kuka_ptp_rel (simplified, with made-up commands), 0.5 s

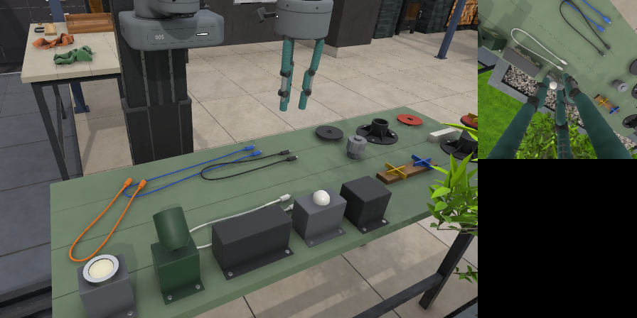R joints -8 -9 36 90 -17 64 -81, 601 139 1120, -1 0 -100, -99 17 1, 34. Torso joints 933. Base. Camera 1127 -250 1391, -74 38 -55, 44 90 4

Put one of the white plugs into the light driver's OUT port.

PTP_REL {A1 -2.00, A2 -1.50, A3 4.27, A4 -5.16, A5 -0.40, A6 0.90, A7 -3.41}
